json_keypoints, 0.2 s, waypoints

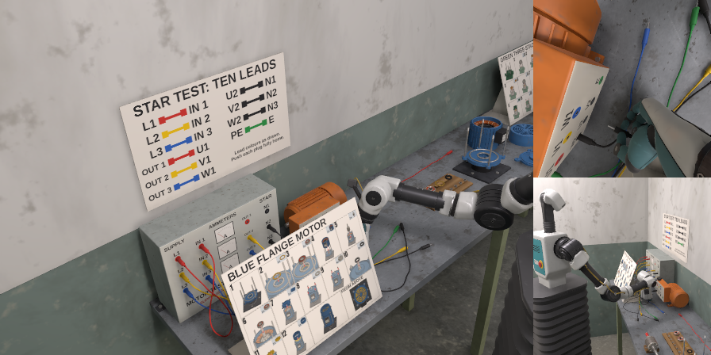R 599 -228 50, 70 53 -48, -28 -42 -87, 0, tips 18 37 106, 19 56 108, 6 45 63, -10 43 55, -22 42 51. Base. Camera 342 872 1004, 32 -79 -52, -94 -32 -9
{"arm": {"points": [515.2, -291.7, 107.9, 601.6, -223.6, 58.8, 596.0, -232.0, 41.5], "thumb": [17.9, 37.0, 105.8], "index": [18.5, 56.2, 107.6], "middle": [6.4, 45.3, 62.6], "ring": [-9.9, 43.5, 55.2], "little": [-22.4, 41.7, 50.8]}, "base": [0.0, 0.0, 0.000]}

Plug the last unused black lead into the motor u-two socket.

{"arm": {"points": [533.9, -301.8, 107.7, 620.7, -232.6, 61.0, 615.3, -240.6, 43.5], "thumb": [18.5, 45.7, 101.0], "index": [19.7, 47.9, 102.9], "middle": [6.4, 45.4, 62.0], "ring": [-10.0, 43.6, 55.0], "little": [-21.9, 41.8, 51.1]}}
